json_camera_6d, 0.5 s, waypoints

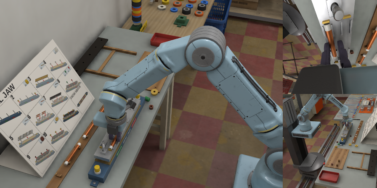R -83 150 1237, 0 75 66, -94 -22 25, 18. Base. Camera 1003, 0 -75 -66
{"arm": {"position": [-0.083, 0.150, 1.237], "rotation": [-0.335, 0.621, -0.708, -0.942, -0.221, 0.252], "gripper": 0.018}, "base": [0.000, 0.000, 0.000]}

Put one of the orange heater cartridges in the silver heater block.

{"arm": {"position": [-0.083, 0.141, 1.230], "rotation": [-0.336, 0.621, -0.708, -0.942, -0.219, 0.254], "gripper": 0.018}, "base": [0.000, 0.000, 0.000]}
